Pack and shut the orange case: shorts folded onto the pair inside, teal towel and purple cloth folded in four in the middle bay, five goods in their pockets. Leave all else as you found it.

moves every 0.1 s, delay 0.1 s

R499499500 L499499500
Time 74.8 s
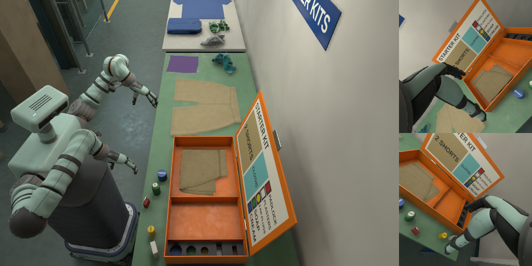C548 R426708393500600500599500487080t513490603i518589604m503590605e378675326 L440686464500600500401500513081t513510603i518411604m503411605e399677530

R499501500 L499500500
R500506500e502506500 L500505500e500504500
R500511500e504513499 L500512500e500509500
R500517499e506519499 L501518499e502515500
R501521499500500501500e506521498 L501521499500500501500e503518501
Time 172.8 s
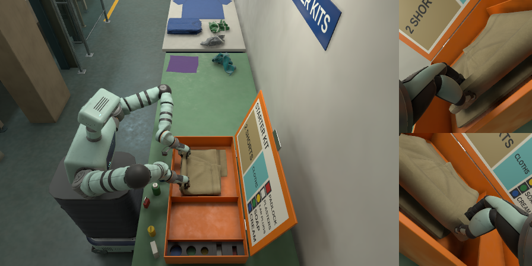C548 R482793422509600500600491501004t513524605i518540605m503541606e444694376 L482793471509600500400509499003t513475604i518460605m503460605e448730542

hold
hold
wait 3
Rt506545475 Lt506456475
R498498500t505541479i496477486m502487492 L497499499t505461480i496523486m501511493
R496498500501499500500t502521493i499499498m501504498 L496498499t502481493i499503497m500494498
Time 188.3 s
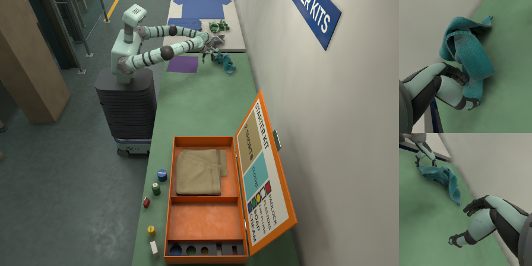C548 R518762676500600500590500543059t513503604i518575605m504575605e449707610 L538803755503600499404503528042t513488605i518433606m503433605e442749774

hold
L499500499
hold
hold
Li499499499m500500501
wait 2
Lt500495500i500505500m500505500
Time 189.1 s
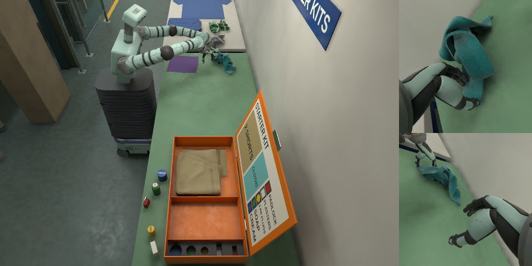C548 R518762676500600501590500543059t513503604i518575605m504575605e449707610 L538803755503600499404503528042t513488605i517433605m503434606e442749773

L498500499m500506500
Lt500495500
L498500499t500495500i500504500m500506500
Lt500495500i500505500m500506500
Lm500506500
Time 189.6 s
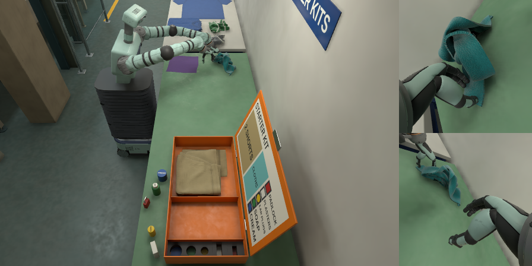C548 R518762676500600501590500543059t513503604i518575605m504575605e449707610 L538803755503600499404503528031t513482605i517438605m503440606e442749773

L498501499t500495500i500504501m500506500
Lt500495499i500504500m500506499
L498500499t500495500i500505500m500506499
Lt500496500i500506500m500506500
Lt500497500i500505500m500506500
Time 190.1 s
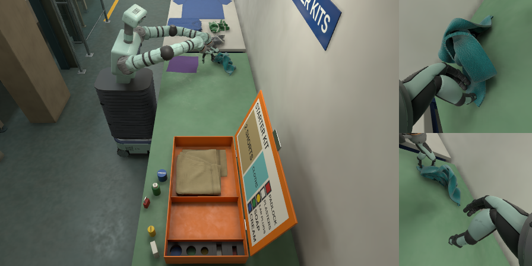C548 R518762676500600501590500543059t513503604i518575605m504575605e449707610 L538803754503600499404503528018t513476604i517444605m503447605e442749773

Lt500496500i500506500m500505500
Lt500495500i500506500m500506500
Li500506500m500506500
Lt500495500i500507500m500506500
Lt500495500i500507500m500507499
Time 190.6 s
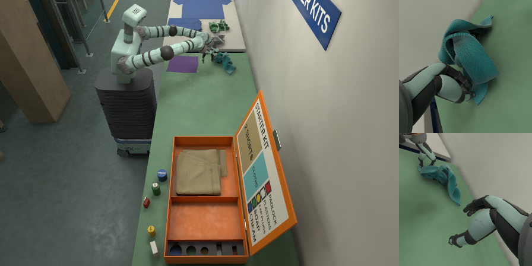C548 R518762676500600501590500543059t513503604i518575605m504575605e449707610 L538803754503600499404503528005t513471605i517451606m503454606e443749773

Lt500495500i500507499m500507499
Lt500494500i500508498
Lt500493499i500507498
Lt500491499
Lt500487496i499506498m501506497
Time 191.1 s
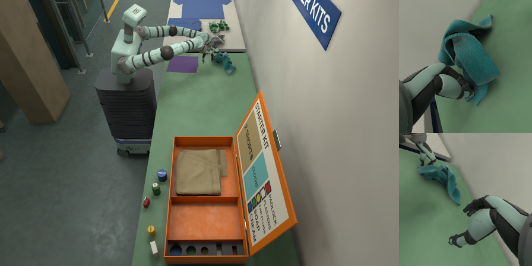C548 R518762676500600501590500543059t513503604i518575605m504575605e449707610 L538803754503600499404503528000t513468606i518459605m503459607e443749773

Lt503471486i498515492m502512493
Lt506456474i496525484m502517489
L498500499t507454470i496527482m503518489
hold
L499500499t508460472i496524483
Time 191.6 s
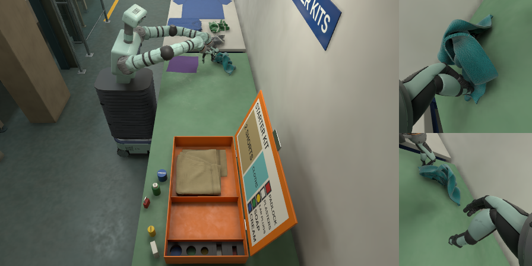C548 R518762676500600501590500543059t513503604i518575605m504575605e449707610 L538803755503600499404503528000t511461604i518463604m503459607e442749773

Lt508467476i496523484
L498500499m502513491
Lm501508494
L499499499t508471479
L499500498
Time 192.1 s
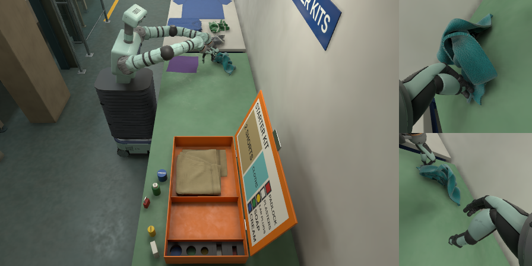C548 R518762676500600500590500543059t513503604i518575605m504575605e449707610 L538803755503600499404503528000t511450600i517465603m504468602e443750773

L499500498
hold
L499500499
Lt508471478
L499500499
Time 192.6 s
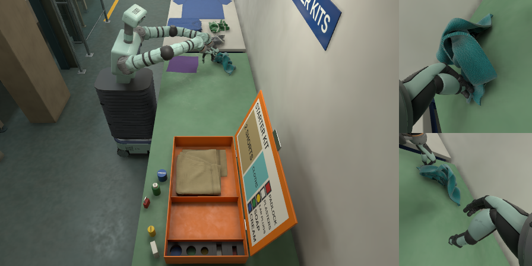C548 R518762676500600500590500543059t513503604i518575605m504575605e449707610 L538804754503600499404503528000t510450600i517465603m504468602e443750772

hold
L499500499
hold
L499500499
L499501499
hold
L499500499
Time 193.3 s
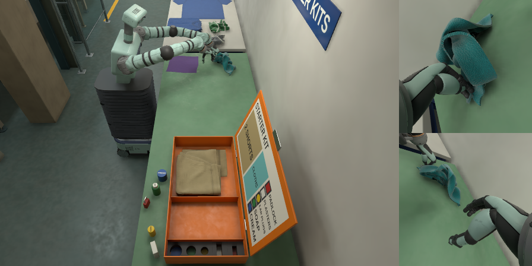C548 R518762676500600500590500543059t513503604i518575605m504575605e449707610 L539804754503600499404503528000t510450600i517465602m504468602e443750772

hold
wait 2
L498495500t507476483i497517489m500504497
L498490500500500499500t504498497i500498499m499487503
L497487500500500498500t502527504i501473504m498473504
L496486501499500497500t502539505i501467503m499466504
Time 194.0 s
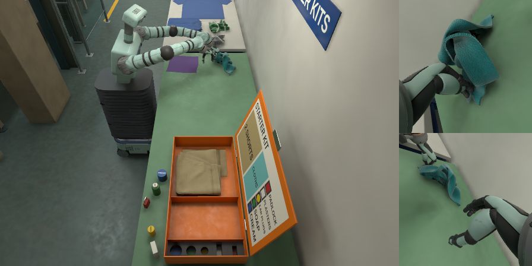C548 R518762676500600500590500543059t513503604i518575605m504575605e449707610 L539802754503600499404504528000t511450600i518463603m504467602e443749772

L495486501499499496500i501473503
L493487502499499495500m499470508
L492488502498499494500t501539509i502472506m499473509
L491489502498498494500t500540508i502471507
L491492502498498494500t500540507i503471507m498474510
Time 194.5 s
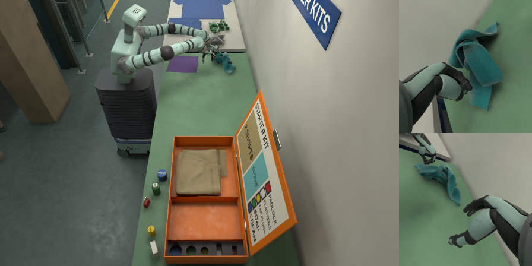C548 R518762676500600500590500543059t513503604i518575605m504575605e449707610 L537796756512599497404512527000t512452596i518461599m504460595e438747780

L491494502498499494500t499540507m498474510
L491495502499499494500t499540507i504470508
L491496501499498495500i500484501m500482504
L491497501498498495500t500508500
L491497501498499495500i498498499
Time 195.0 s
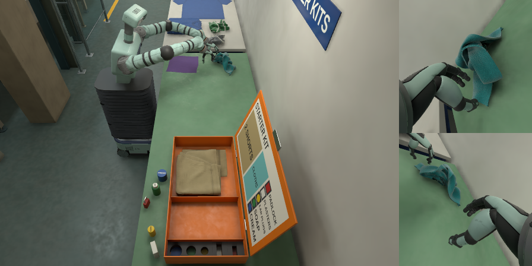C548 R518762676500600500590500543059t513503604i518575605m504575605e449707610 L533794757523597495405523523045t511490603i521431607m502434605e431745788

L491497501499499495500t501501501
L492497500499498495500i499500500
L492499500499498496500i499500500
L493498499499499496500t501499501i499500500m501500500e496500503
L495498499i499500499e499499501
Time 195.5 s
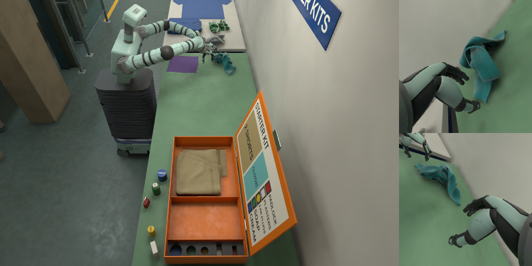C548 R518762676500600500590500543059t513503604i518575605m504575605e449707610 L529793758532595494407533519051t511493604i519429606m503429606e426746793

hold
Lt501500500
hold
L499498499t500503500i500497500m500497500
L501498498500497502500t500509500i500492500m500491500
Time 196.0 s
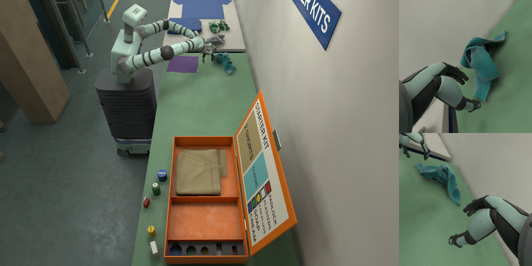C548 R518762676500600500590500543059t513503604i518575605m504575605e449707610 L528793758534594493408534519050t513492605i518429605m504429606e425745794

L503498498500493505500t500512500i500488500m500488500
L505498498500490506500i500491500
L506499497500489507500
L506498496500488508500
L505499497500487508500
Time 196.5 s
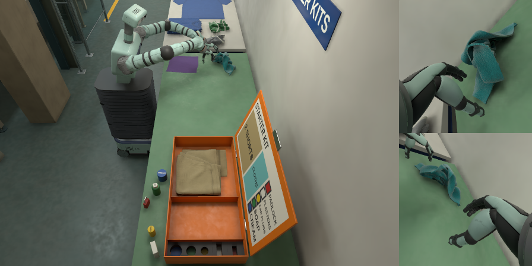C548 R518762676500600500590500543059t513503604i518575605m504575605e449707610 L531793758524597497403524504074t512504605i518418605m504417606e429746790

L505500498500487508500
L505500498500487508500
L504500497501487508500
L503502497501487508500
L503506498500489507500
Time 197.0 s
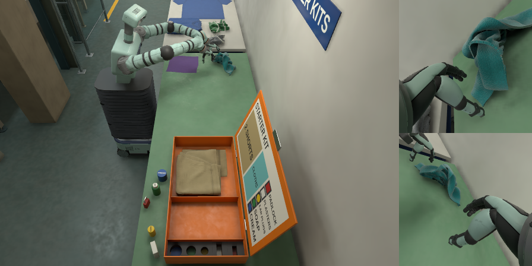C548 R518762676500600500590500543059t513503604i518575605m504575605e449707610 L534794757509600501403509479074t513504605i518418605m504417606e437745781

L502512498499491505500
L501517498499492503500
L500518499500494503500
L499510499500497502500
L498502499500499500500
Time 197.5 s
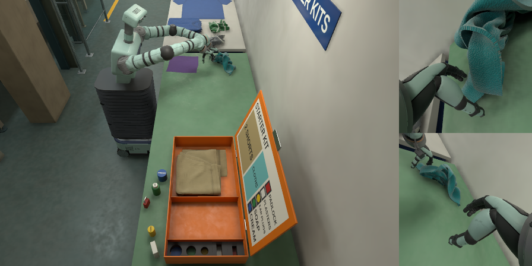C548 R518762676500600500590500543059t513503604i518575605m504575605e449707610 L535803756500600500407500464074t513504605i518418605m504417606e443748773

hold
hold
hold
L499500499
L499502499
L499503499
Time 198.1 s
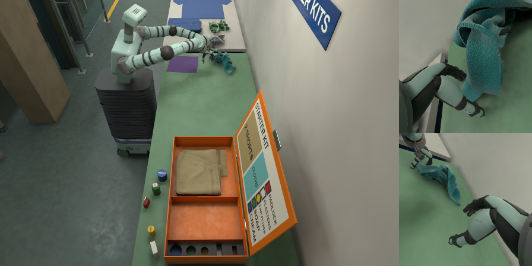C548 R518762676500600500590500543059t513503604i518575605m504575605e449707610 L535803756500600500407500464074t513504605i518418605m504417606e443749773

L498503499
L498503499
L498502500
L499501500m500501500
L499501500
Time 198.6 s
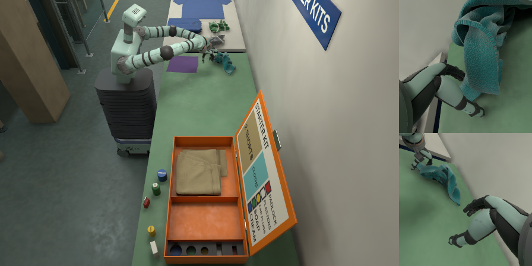C548 R518762676500600501590499543059t513503604i518575605m504575605e449707610 L535805756501600500407501464075t513504605i518418605m503417605e443750772

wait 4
Lm500500501
hold
hold
Lt500495500i500505500m500506501
hold
L498500500i500505500
Lt500496500i500505500m500505500
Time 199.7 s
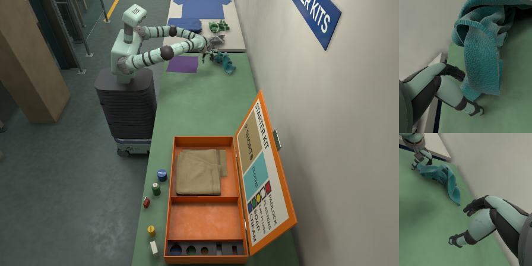C548 R518762676500600501590500543059t513503604i518575605m504575605e449707610 L535805756501600500407501464069t513501605i518421605m503418605e443750772

Lt500496500i500505500m500505500
Lt500495500i500505500m500505500
Li500505500m500505500
Lt500495500i500505500m500505500
Li500505500m500505500
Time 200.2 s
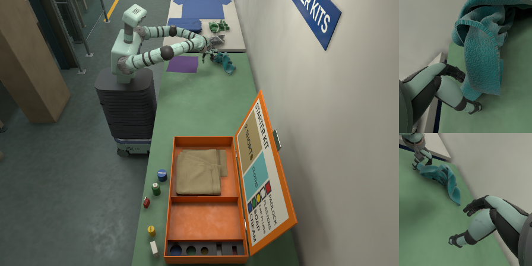C548 R518762676500600501590500543059t513503604i518575605m504575605e449707610 L535805756501600500407501464058t513496605i518428605m503422605e443750773

Lt500496500i500505500m500505500
Lt500496500i500505500m500505500
Lt500496500i500505500m500505500
Lt500496500i500505500m500505500
Lt500496500i500505500m500505500
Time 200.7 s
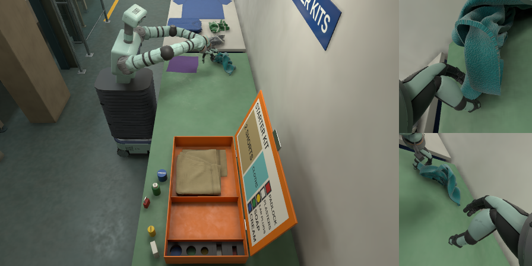C548 R518762676500600501590500543059t513503604i518575605m504575605e449707610 L535805756500600500407500464048t513491605i518432605m503429605e443750773

Lt500496500i500505500m500505500
Lt500496500i500505500m500505500
Lt500496500i500505500m500504500
Lt500496500i500505500m500504500
Lt500496500i500505500m500504500
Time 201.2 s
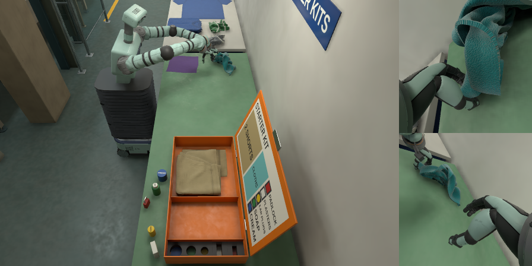C548 R518762676500600501590500543059t513503604i518575605m504575605e449707610 L535804756500600500407500464038t512487605i518436606m503436605e443750773

Lt500496500i500506500m500504500
Lt500495500i500506500m500504501
Lt500495500i500506500m500504501
Lt500495500i500507499m500505500
Lt500495500i500508500m500506500
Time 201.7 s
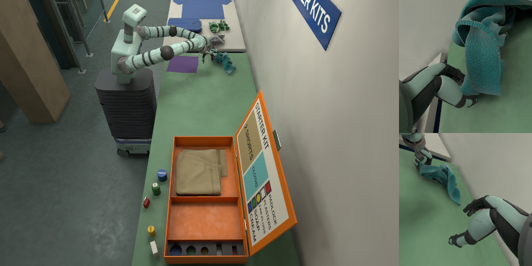C548 R518762676500600501590500543059t513503604i518575605m504575605e449707610 L535804756501600500407501464027t513481605i518441606m503442606e443749773

L498500499t500495500m500506500
Lt500495500i500506500m500505500
Lt500495500i500507500m500506500
Lt500495500i500508499m500506500
Lt500495500i500508499m500506500
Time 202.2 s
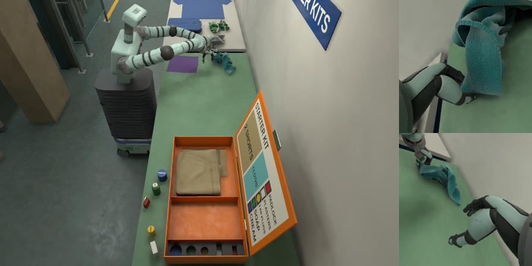C548 R518762676500600500590500543059t513503604i518575605m504575605e449707610 L536804756500600500407500464013t513475605i518449606m503450606e443749772

Lt500495500i500508499m500506500
Lt500494500m500506500
Lt500493500i500506499m500506500
L498501500t500495499i500507498m500506499
L498501500t502480493i498514495m501507496
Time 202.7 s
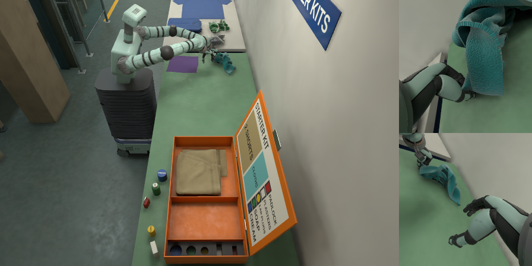C548 R518762676500600501590500543059t513503604i518575605m504575605e449707610 L535804756500600500407500464004t513472606i519455606m503457607e443749772

Lt504464482i496524488m501513492
Lt507454471i495531481m502517489
L498500500
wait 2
L499500500
hold
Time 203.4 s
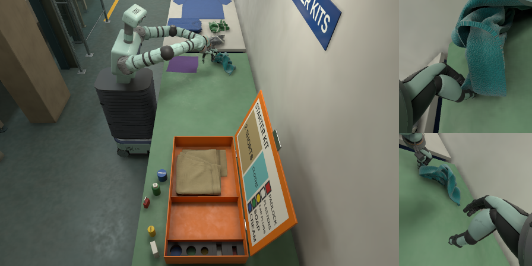C548 R518762676500600501590500543059t513503604i518575605m504575605e449707610 L535804756500600500407500464000t512471605i518457606m503459606e443749772

hold
hold
hold
hold
L499500501
hold
hold
hold
hold
hold
L499501500
hold
L499500500
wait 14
L497493501500501499500
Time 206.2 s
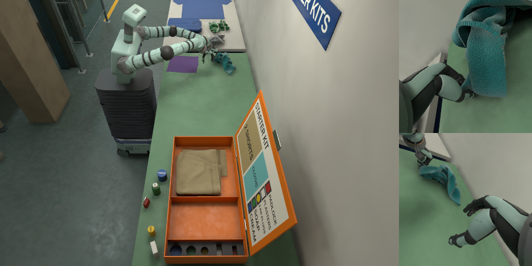C548 R518762676500600501590500543059t513503604i518575605m504575605e449707610 L536804756500600500407500464000t512471605i518457606m503459606e443750772

L495486501500502499500
L493481500501503499500
L492478500501503498500
L492477499501504498500
L493477499500504498500
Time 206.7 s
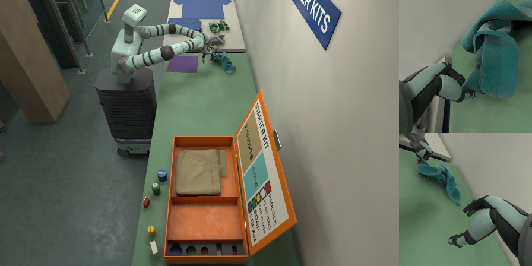C548 R518762676500600500590500543059t513503604i518575605m504575605e449707610 L533796757503600501405503468000t512471605i518457606m503459606e441746777

L494480500500503498500
L495483500501502499500
L496490499
L498496499500501500500
hold
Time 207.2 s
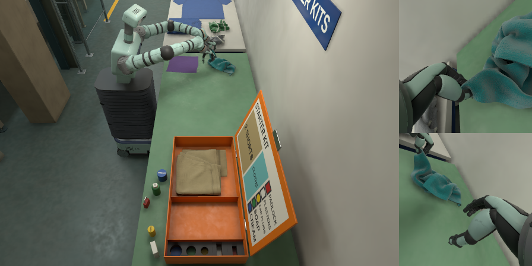C548 R518762676500600500590500543059t513503604i518575605m504575605e449707610 L531789757505600502404505473000t512471605i518457606m503459606e438742781

hold
hold
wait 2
R495497492500501499500t500498500i500502500m500502500 L499487496500501498500
R491496484500502499500t500495500i500505500m500505500 L500475493501503496500
R488495480500502499500 L501470491501504494500
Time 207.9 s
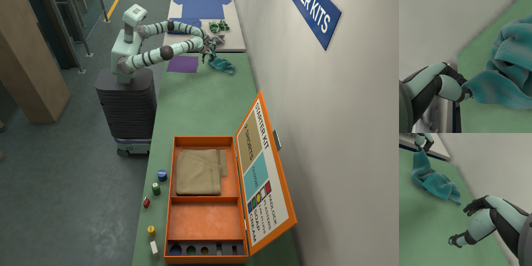C548 R517762674501600500591499542061t513502604i518576605m503576605e448706608 L532786756507600502404507474000t512471605i518457606m503459606e438742781

R487495479501503498500 L501468490501504494500
R487494479501503498500 L500467490501503494500
R486494479500502499500e490491482 L500466489501504494500e500488499
R486495478500503498500 L500464488501505494500e501487498
R485494477501503498500 L500463488501504493500e501489498
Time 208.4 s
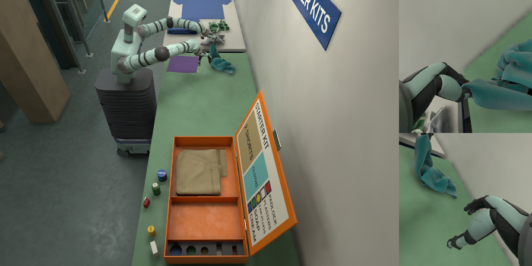C548 R511759663505600501593495538069t513498604i518580605m503580605e443700597 L533768751518598503403518482000t512471605i518457606m503459606e437736782

R484494477501503498500 L499463486501505493500e502490497
R483494477501504498500 L499461485501505492500
R482494476500504498500 L498460484501505492500
R481494476500503497500 L497460484501505492500
R481494477501503497500 L496459482500505491500
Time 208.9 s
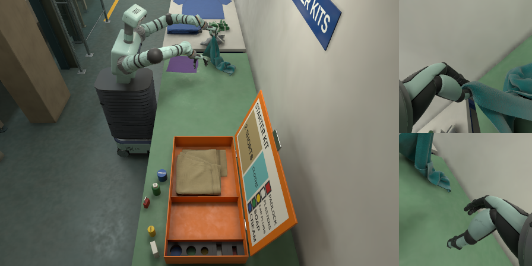C548 R502757650510599503595490531069t513498604i518580605m503580605e435697584 L533748743532595503406532492000t512471605i518457606m503459606e437729782

R480494476501503496500 L495460480500504490500
R479494476501502496500 L495460478500504490500
R479494477501502496500 L494460478500505491500
R479494479501503496500 L493461478500505491500
R479494480501503496500 L493461478499505490500e503487492
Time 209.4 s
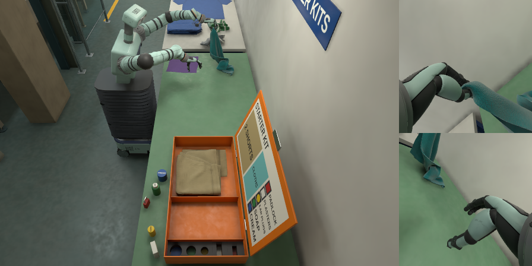C548 R492754637518598505595481526069t513498604i518580605m503580605e423697569 L532726732549587500413549500000t512471605i518458606m503459606e437723780

R481495482501503496500 L494462479499504491500e502487492
R482495484501503496500 L493461481500504491500e504492491
R483496486501502496500 L493462483500504491500e504492491
R485495488501502496500 L494463484500504492500
R486495490501501495500 L494463485499503493500
